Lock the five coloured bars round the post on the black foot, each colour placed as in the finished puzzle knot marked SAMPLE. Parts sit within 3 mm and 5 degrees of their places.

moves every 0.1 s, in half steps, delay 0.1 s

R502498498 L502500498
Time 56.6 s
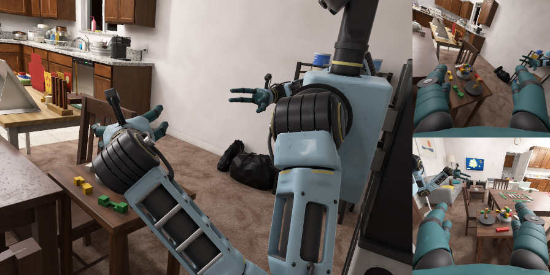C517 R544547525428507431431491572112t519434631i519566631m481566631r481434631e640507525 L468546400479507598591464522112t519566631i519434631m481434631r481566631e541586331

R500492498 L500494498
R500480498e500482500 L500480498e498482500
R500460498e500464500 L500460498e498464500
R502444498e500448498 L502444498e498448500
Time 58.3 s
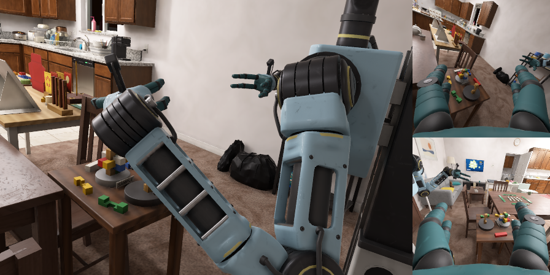C517 R543534525428507431431492572112t519434631i519566631m481566631r481434631e639494525 L468533400479507597591464522112t519566631i519434631m481434631r481566631e541573331

B505484532
B506480541
B507476550
R502500500 B508472559
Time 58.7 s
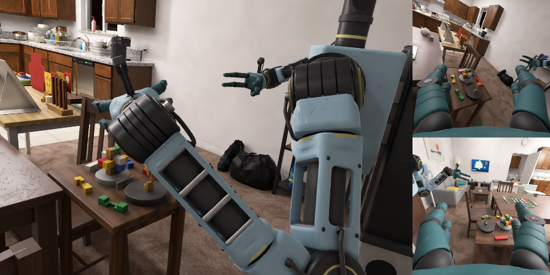C517 R534533526434507425424492565112t519434631i519566631m481566631r481434631e630494536 L471533395470507595588464531112t519566631i519434631m481434631r481566631e550572333

B510469566
B511467571
B511465575
L500500500 B512463578
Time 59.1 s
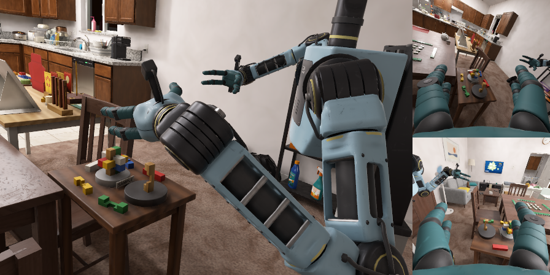C517 R516533527450507413413491549112t519434631i519566631m481566631r481434631e607494555 L479533386452507587581465547112t519566631i519434631m481434631r481566631e568572341

B512463579
B512463578
B512464576
B512465574
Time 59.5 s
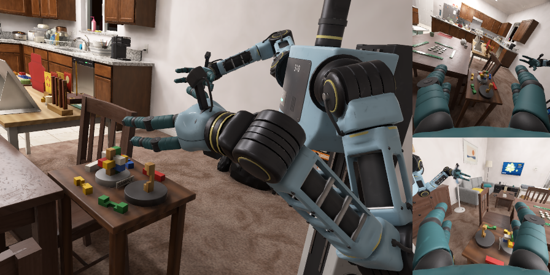C517 R492534523472507404404492527112t519434631i519566631m481566631r481434631e575494572 L490533378433507574567465565112t519566631i519434631m481434631r481566631e587573354

B510467569
B509470563
B508474555
B507478547
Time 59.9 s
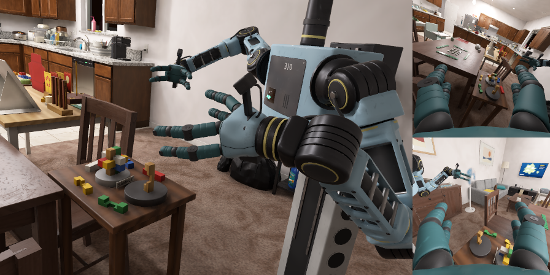C517 R473534515493507400401492506112t519434631i519566631m481566631r481434631e543494580 L501533373419507558552465578112t519566631i519434631m481434631r481566631e601573370

B505482538
B504487528
B502492518
hold
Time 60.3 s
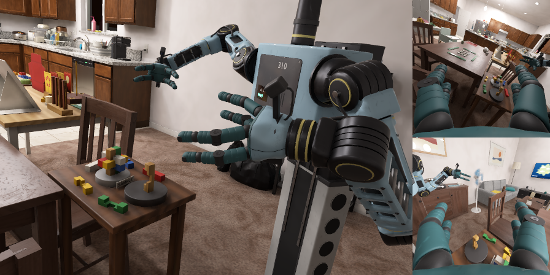C517 R463534509505507400401492494112t519434631i519566631m481566631r481434631e525494582 L508533371412507548542465583112t519566631i519434631m481434631r481566631e608573380

hold
hold
hold
hold
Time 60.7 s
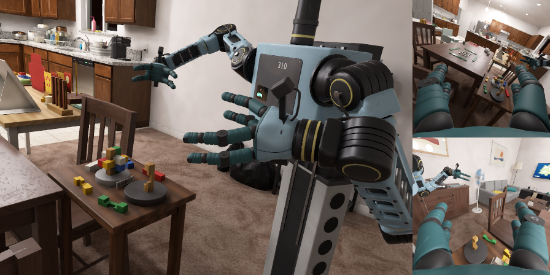C517 R462533508506507400401491493112t519434631i519566631m481566631r481434631e523494582 L509533370412507547541464584112t519566631i519434631m481434631r481566631e608573381

hold
Re503512505
Re509526509
Re514538514
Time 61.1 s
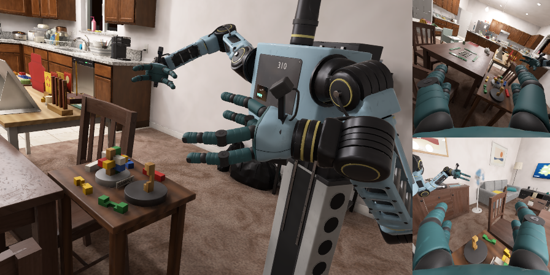C517 R462534508506507400401492493112t519434631i519566631m481566631r481434631e523494582 L509533370412507547541464584112t519566631i519434631m481434631r481566631e608572381

Re516540514
Re512540512
R502500498501500504500t500511500i500490500m500490500r500510500e513534510
R500502498505500509500t500512500i500488500m500488500r500512500
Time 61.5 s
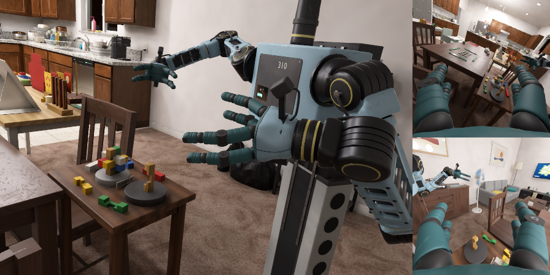C517 R462533508506507400401492493112t519434631i519566631m481566631r481434631e526500584 L509533370412507547541465584112t519566631i519434631m481434631r481566631e608572381

R501504494511500524500t500511500i500489500m500489500r500511500
R497510490518500543500t500511499i500490499m500490499r500510499
R496514485529496567500t500511500i500489500m500489500r500511500
R495520481538492586500t500511500i500489500m500489500r500511500
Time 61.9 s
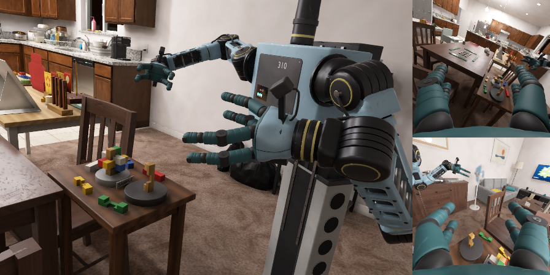C517 R462535507505512401402481493088t519449631i519553631m481553631r481447631e527503585 L509533370412507547541465584112t519566631i519434631m481434631r481566631e608572381

R493522479547486599500t500512500i500489500m500489500r500511500
R491524477552480606500t500511500i500489500m500489500r500511500
R489524476556474607500t500512500i500489500m500489500r500511500
R489526474558466605500t500511500i500489500m500489500r500511500e500498500
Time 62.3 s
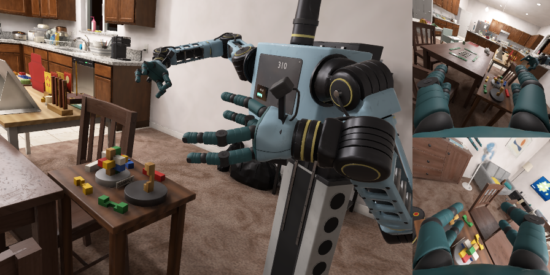C517 R460539504499536407425438477060t519464631i519540631m481540631r481460631e529501585 L509533370412507547541465584112t519566631i519434631m481434631r481566631e608572381

R489526474560460601500t500505500i500489500m500489500r500511500
R489526474563454598500t500504500i500495500m500495500r500505500
R489526474566450594500i500495500m500495500r500505500
R492526473568444590500t500506498i500493498m500493498r500507498
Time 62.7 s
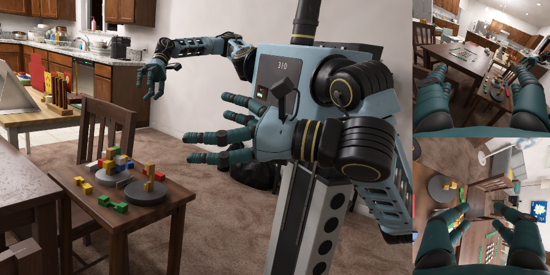C517 R458544500488561422477422442039t519473631i519528632m481528632r481472632e528501585 L509533370412507547541464584112t519566631i519434631m481434631r481566631e608573381

R492526473571440585500t500501500i500497500m500497500r500503500
R490526472574436579500m500499500r500501500
R489526474577434571500
R487528474580432566500i500501500
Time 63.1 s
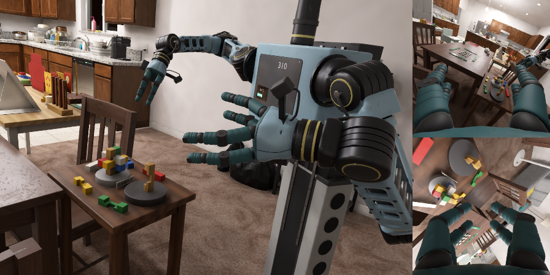C517 R456550496476579444534453419032t519476631i519524631m481524631r481476631e521502583 L509533370412507546541465584112t519566631i519434631m481434631r481566631e608573381

R487528474580430560500
R486528474581428556500e397610443
R487528474578424549500
R488530472573418541500
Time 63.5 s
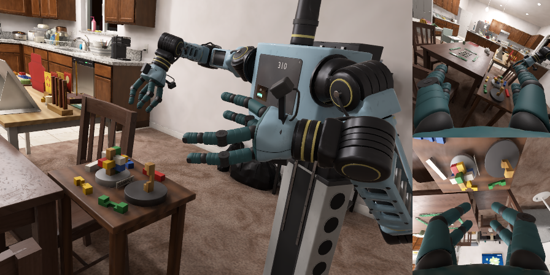C517 R454555492464588469573506432034t519475631i519525631m481525631r481475631e506517578 L509533370412507547541464584112t519566631i519434631m481434631r481566631e608573381

R490534472566412533500
R490536472561406527500
R489538474555402522500
R489536474552400521500
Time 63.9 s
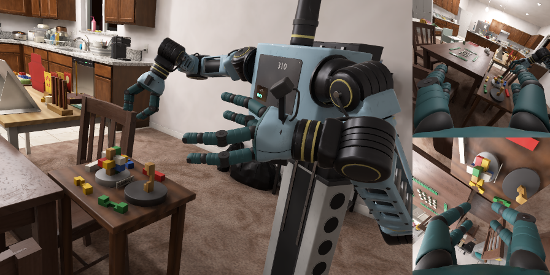C517 R451560488456588483589542483034t519475631i519525631m481525631r481475631e496527569 L509533370412507547541464584112t519566631i519434631m481434631r481566631e608573381

R487536476550400519500
R487536474548400521500
R487536474548398521500
R487536474548398521500
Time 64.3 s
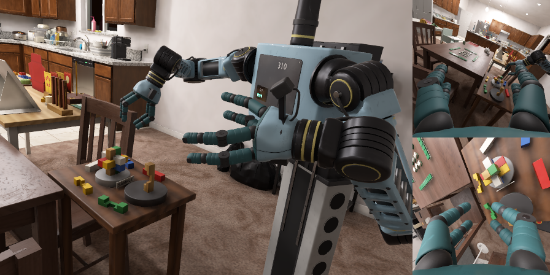C517 R449566483455588483576547545034t519475631i519525631m481525631r481475631e493530565 L509533370412507547541464584112t519566631i519434631m481434631r481566631e608573381

R487536474550398521500
R487536474549400523500
R487536474549400523500
R487536474551400523500
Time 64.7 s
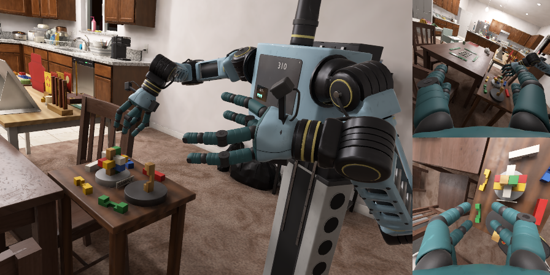C517 R446573478455587482525532592034t519475631i519525631m481525631r481475631e490533561 L509533370412507547541464584112t519566631i519434631m481434631r481566631e608573381

R487536474555402522500e478500473
R487536474561404523500e471496464
R487534474566404521500
R488534472570406520500
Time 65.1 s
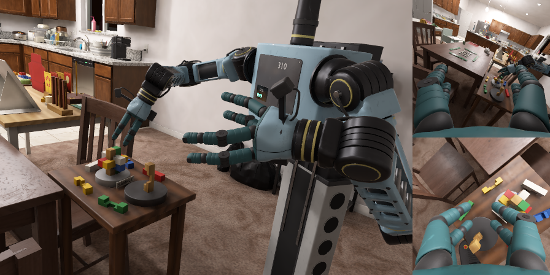C517 R444579474454587483475505597034t519475631i519525631m481525631r481475631e487533558 L509533370412507546541464584112t519566631i519434631m481434631r481566631e608573381

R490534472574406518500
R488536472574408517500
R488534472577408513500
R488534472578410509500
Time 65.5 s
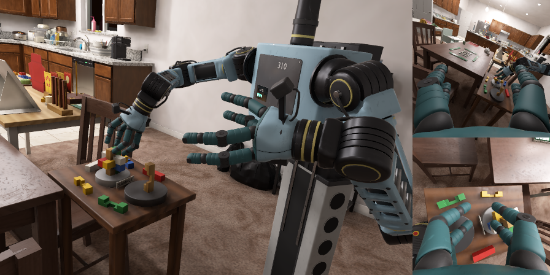C517 R442585470451587494432466565034t519475631i519525631m481525631r481475631e482533549 L509533370412507546541464584112t519566631i519434631m481434631r481566631e608573381

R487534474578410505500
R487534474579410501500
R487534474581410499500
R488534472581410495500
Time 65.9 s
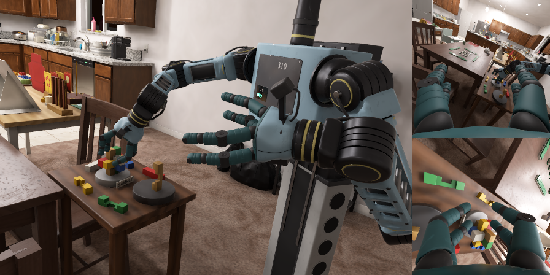C517 R439591466448585506415447504034t519475631i519525631m481525631r481475631e477533537 L509533370412507546541464584112t519566631i519434631m481434631r481566631e608573381

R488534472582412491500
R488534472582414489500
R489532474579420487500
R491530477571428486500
